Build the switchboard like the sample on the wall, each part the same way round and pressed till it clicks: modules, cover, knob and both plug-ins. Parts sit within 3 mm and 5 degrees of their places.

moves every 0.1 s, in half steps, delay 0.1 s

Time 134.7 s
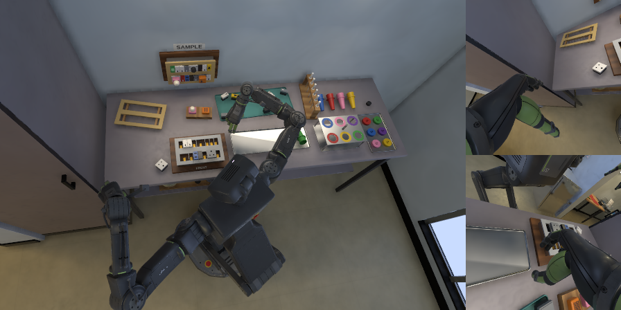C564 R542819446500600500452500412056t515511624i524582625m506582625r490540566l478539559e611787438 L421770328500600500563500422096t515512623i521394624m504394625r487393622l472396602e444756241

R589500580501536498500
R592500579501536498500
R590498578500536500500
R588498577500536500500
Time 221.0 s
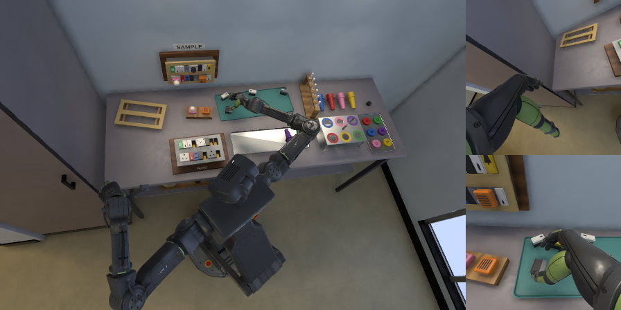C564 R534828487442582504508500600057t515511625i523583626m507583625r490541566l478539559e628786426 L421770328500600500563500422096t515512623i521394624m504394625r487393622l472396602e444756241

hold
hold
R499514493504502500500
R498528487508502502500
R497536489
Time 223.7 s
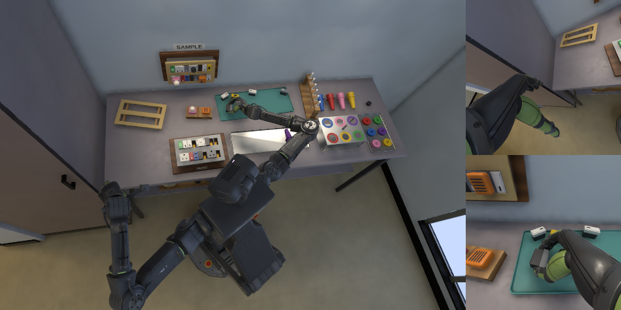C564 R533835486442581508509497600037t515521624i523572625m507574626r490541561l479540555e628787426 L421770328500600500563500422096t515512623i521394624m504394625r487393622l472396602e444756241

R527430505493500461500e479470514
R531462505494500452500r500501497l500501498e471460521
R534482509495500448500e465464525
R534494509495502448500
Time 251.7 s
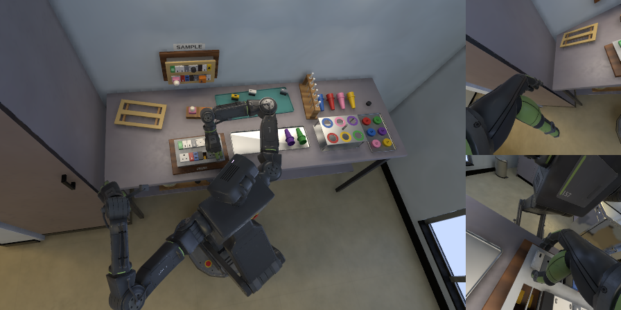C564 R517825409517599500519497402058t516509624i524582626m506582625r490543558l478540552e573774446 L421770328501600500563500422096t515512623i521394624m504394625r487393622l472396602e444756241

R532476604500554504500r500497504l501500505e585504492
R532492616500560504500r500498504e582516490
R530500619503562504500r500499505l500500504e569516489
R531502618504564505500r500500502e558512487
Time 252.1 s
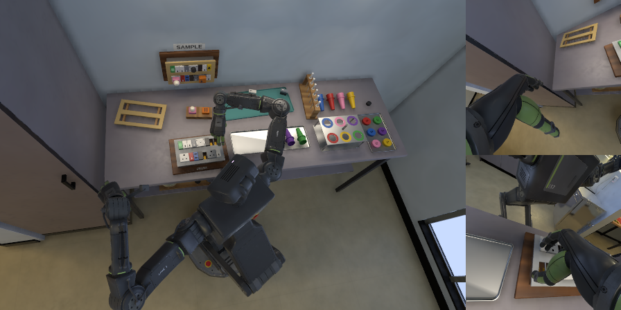C564 R523819429513599495482497402056t515511624i524582626m506582626r490540563l479539558e589774444 L421770328500600500563500422096t515512623i521394624m504394625r487393622l472396602e444756241

R530502617504564505500r500500502e550506486
R531502618504564505500
R530500615505562503500
R530500615505562503500
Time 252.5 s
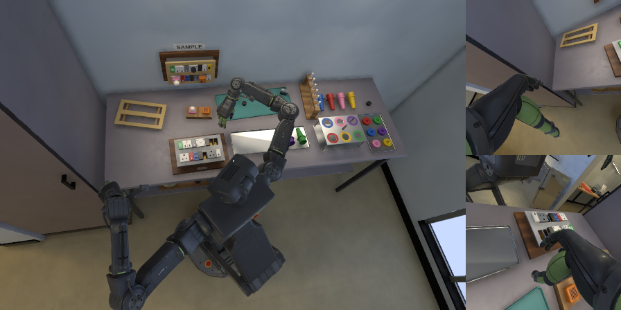C564 R529820454506599492438498421056t515511624i524582626m506582626r490540566l478539560e600776442 L421770328500600500563500422096t515512623i521394624m504394625r487393622l472396602e444756241

R528500616508562502500
R528500616508562502500
R526500615506564501500e495494502
R526502615507562499500
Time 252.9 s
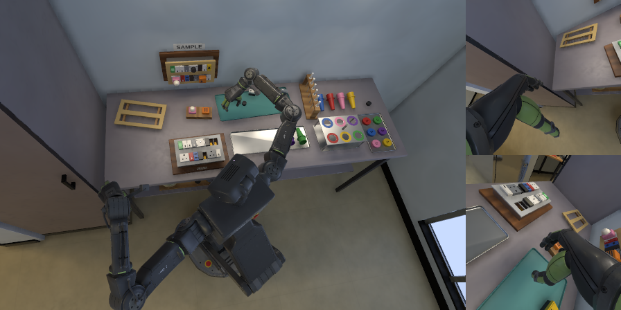C564 R535820480502600494409499458056t515511624i524582626m506582626r490540566l478539560e603778441 L421770328500600500563500422096t515512623i521394624m504394625r487393622l472396602e444756241

R525506612509560500500
R522516601507556499500
R514530568505538498500
R503540533505518498500
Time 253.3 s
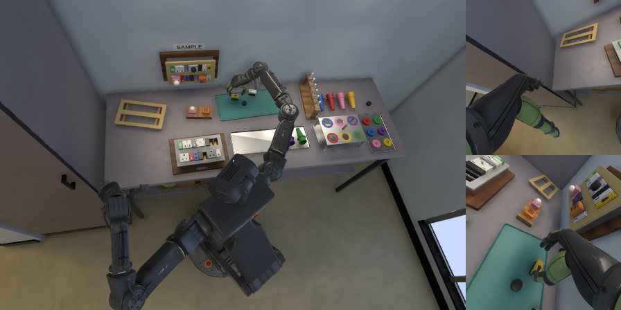C564 R541822504500600497400500502056t515511624i524582626m506582626r490540566l478539560e599778442 L421770328500600500563500422096t515512623i521394624m504394625r487393622l472396602e444756241

R499528511503506499500
R497508501
R496498498
hold
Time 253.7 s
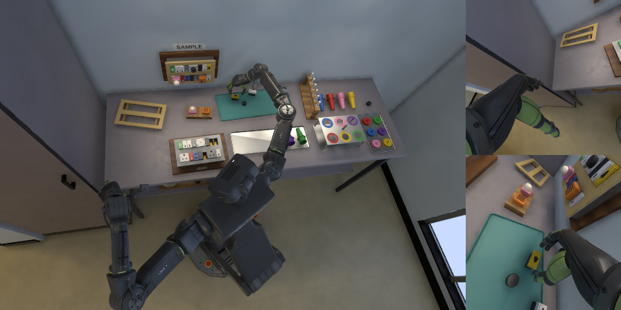C564 R542828508500600499401501511056t515511624i524582626m506582626r490540566l478539560e598780443 L421770328500600500563500422096t515512623i521394624m504394625r487393622l472396602e444756241

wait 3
R499498497
hold
R499496497
hold
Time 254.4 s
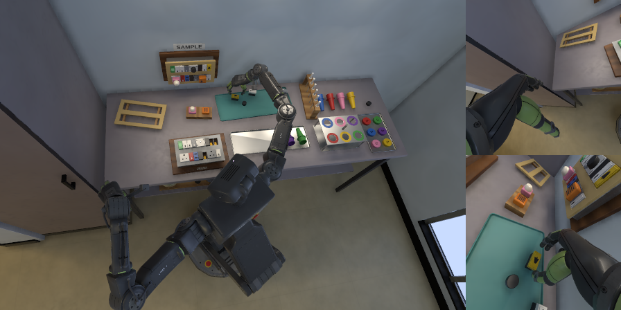C564 R542828508501600499401501510056t515511624i524582626m506582626r490540566l478539560e598780443 L421770328500600500563500422096t515512623i521394624m504394625r487393622l472396602e444756241

hold
hold
R498508504502500501500
R498520508
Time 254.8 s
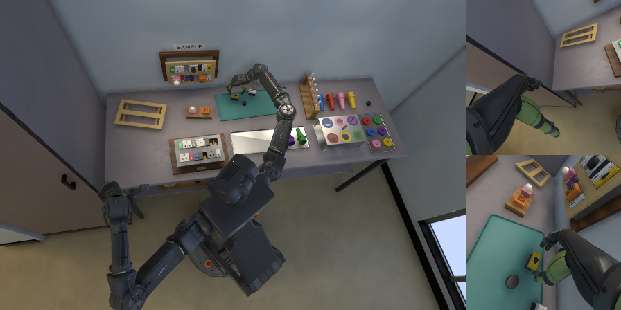C564 R541828508501600499401501510056t515511624i524582626m506582626r490540566l478539560e598780443 L421770328500600500563500422096t515512623i521394624m504394625r487393622l472396602e444756241

R497526505
R499526502
R500520500e497502501
R501514498
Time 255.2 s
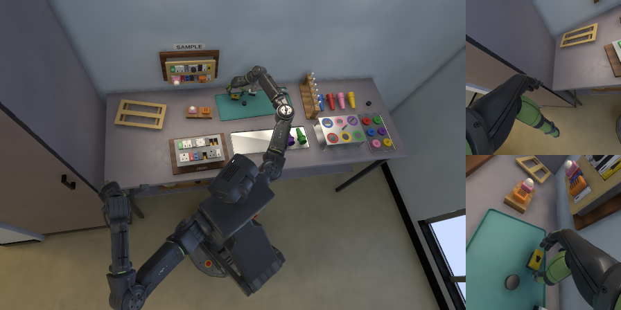C564 R541834509500600500401500510056t515511624i524582626m506582626r490540566l478539560e597783443 L421770328500600500563500422096t515512623i521394624m504394625r487393622l472396602e444756241

hold
hold
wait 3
R499500497
R500500496
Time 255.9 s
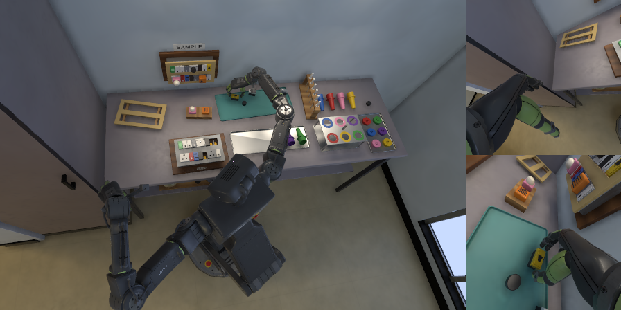C564 R541835509500600500401500510056t515511624i524582626m506582626r490540566l478539560e597782443 L421770328500600500563500422096t515512623i521394624m504394625r487393622l472396602e444756241

hold
hold
hold
Rt500512501i500488500m500488500
hold
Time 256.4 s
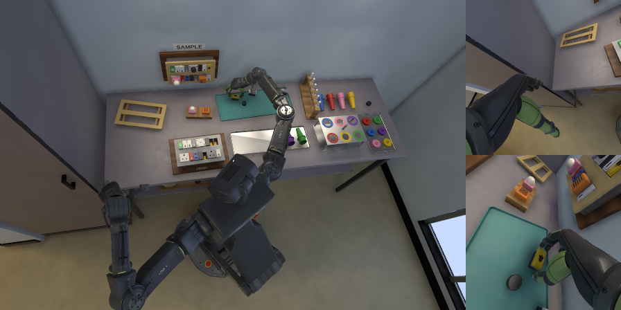C564 R541836509500600500401500510055t515511624i524582626m506582626r490540566l478539560e597783443 L421770328500600500563500422096t515512623i521394624m504394625r487393622l472396602e444756241

Rt500512500i500487499m500487499
Rt500508499i499496499m500496499r500500499
Rt502527493i498488497m499489496r500500497l501500498
Rt505544484i497481494m499482492
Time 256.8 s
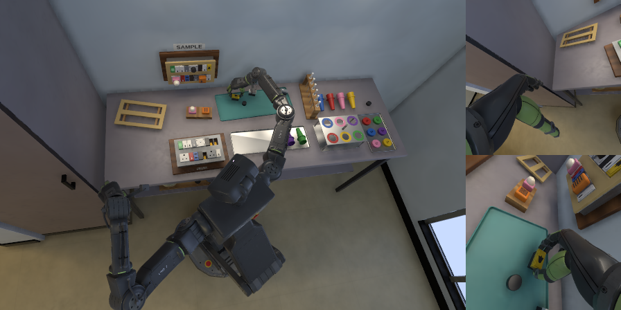C564 R541835509500600500401500510042t515517625i524573626m507573626r490540566l478539560e597783443 L421770328500600500563500422096t515512623i521394624m504394625r487393622l472396602e444756241

R501482498t505547481i497477493m499478491r500500497l501500497
R501454498t505547480i497473492m499475490r500500497
R498424490500496500500r500500497l500500498
R492400476500486500500r500500497l500500498
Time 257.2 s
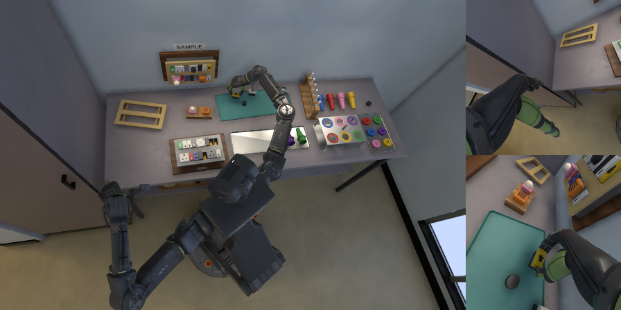C564 R541831509500600500401500510039t515519625i523574626m506574626r490540562l479539557e598781443 L421770328500600500563500422096t515512623i521394624m504394625r487393622l472396602e444756241

R482408448500466500500r500500497l500500498e502466492
R468442414500444500500e505476494
R461476389501428498500r500501498l500501498e510490494
R460492382501422498500e503498499
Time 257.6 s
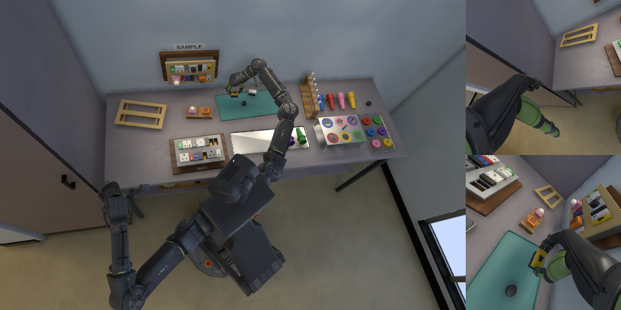C564 R536814495500600500402500479039t515519625i523574626m506573626r490540559l479540554e598775442 L421770328500600500563500422096t515512623i521394624m504394625r487393622l472396602e444756241

R460494382498422499500e492496503
R460496382498422499500r499501499l500501498e484496505
R458496381498422499500e477494506
R456498380498422499500
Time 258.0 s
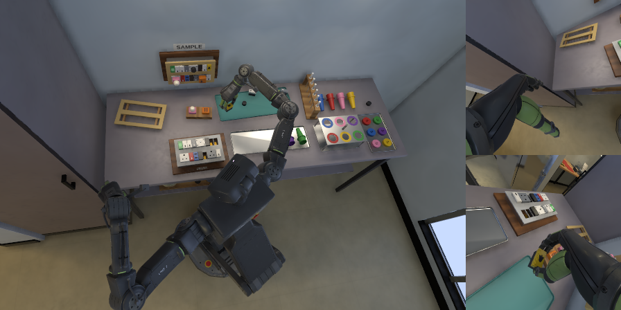C564 R529813473501600501425501434039t515519625i523574626m506573626r490541558l478541552e598774442 L421770328500600500563500422096t515512623i521394624m504394625r487393622l472396602e444756241

R458498381498422499500r500501499
R458498381497422501500
R457498383497422501500e441488510
R459504384498424499500e428482508
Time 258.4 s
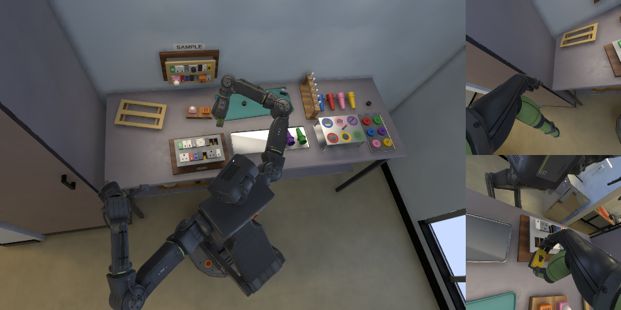C564 R519812445500600501480501402039t515519625i523574626m506573626r490542556l478541551e590773444 L421770328500600500563500422096t515512623i521394624m504394625r487393622l472396602e444756241

R467518406498438499500
R483538442498462499500
R495538475498484499500
R501522494
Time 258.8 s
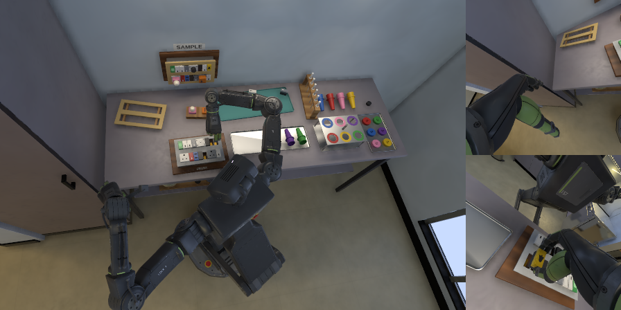C564 R513817428501600501519501402039t515519625i523574626m506573626r490542556l478541551e578772445 L421770327501600500563500422096t515512623i521394624m504394625r487393622l472396602e444756241

R502506501499500502500
R502498501
hold
hold
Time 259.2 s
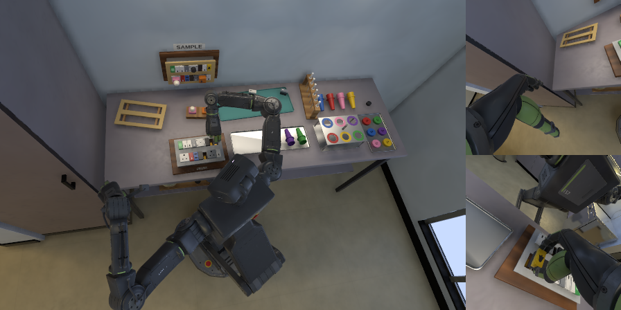C564 R513819427500600500520500402039t515519625i523574626m506573626r490542556l478541551e577773446 L421770328500600500563500422096t515512623i521394624m504394625r487393622l472396602e444756241

hold
Rt504547480r500501499
hold
R504500502
hold
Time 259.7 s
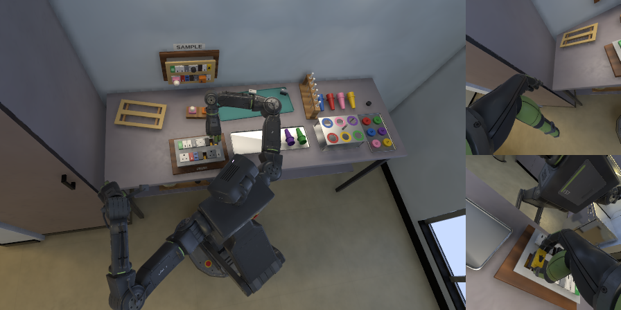C564 R513819427500600500520500402039t514519625i523573626m506574626r490543556l478541551e577773446 L421770328501600500563500422096t515512623i521394624m504394625r487393622l472396602e444756241

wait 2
R503500499500498500500
R504504497499498497500
R504502497
R503502499
